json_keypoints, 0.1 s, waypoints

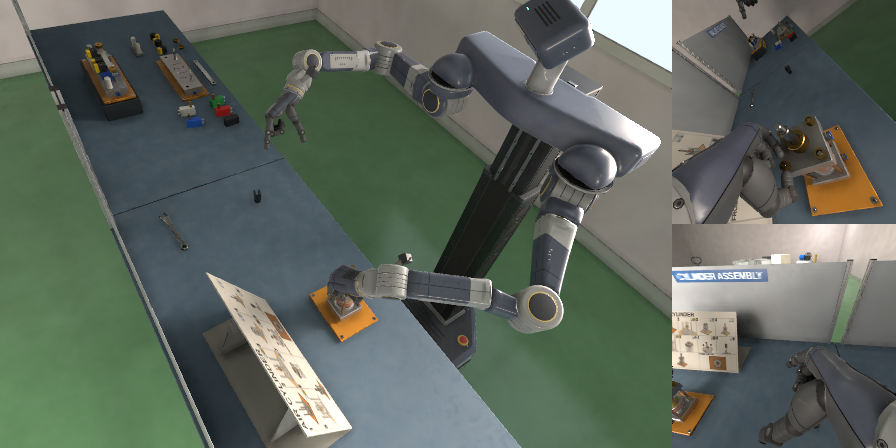R 481 -401 312, 11 61 -79, 98 -17 1, 65, tips 17 -7 124, 15 103 124, 6 44 74, -10 40 66, -21 39 59. L 549 28 146, 0 -1 -100, -21 98 -1, 10, tips 18 -29 107, 18 -65 108, 7 -44 73, -10 -39 64, -22 -39 59. Base. Camera 998 441 1122, -44 -48 -76, -82 57 11
{"right": {"points": [467.7, -473.8, 406.0, 439.1, -393.6, 311.3, 523.0, -408.5, 311.7], "thumb": [16.6, -6.8, 123.8], "index": [14.8, 103.2, 124.2], "middle": [6.1, 43.6, 73.9], "ring": [-9.9, 40.0, 65.8], "little": [-21.3, 39.2, 59.3]}, "left": {"points": [548.6, 28.8, 265.6, 545.4, 42.6, 145.5, 551.8, 13.7, 145.7], "thumb": [18.0, -29.4, 106.5], "index": [17.7, -64.6, 107.6], "middle": [6.6, -43.5, 73.4], "ring": [-9.8, -39.3, 64.3], "little": [-21.5, -39.5, 59.0]}, "base": [0.0, 0.0, 0.000]}

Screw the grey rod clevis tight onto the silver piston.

{"right": {"points": [466.7, -473.4, 406.5, 435.0, -392.8, 311.7, 525.3, -408.8, 312.2], "thumb": [14.7, -12.6, 123.3], "index": [15.2, 106.1, 124.1], "middle": [5.8, 43.0, 73.5], "ring": [-9.9, 40.5, 65.2], "little": [-20.7, 39.4, 57.6]}, "left": {"points": [549.1, 29.0, 265.1, 545.8, 43.4, 145.1, 552.4, 13.8, 145.2], "thumb": [17.6, -29.2, 106.7], "index": [17.7, -64.9, 107.8], "middle": [6.6, -43.4, 74.0], "ring": [-9.8, -39.5, 64.7], "little": [-21.2, -39.3, 59.5]}, "base": [-0.2, 0.0, 0.000]}
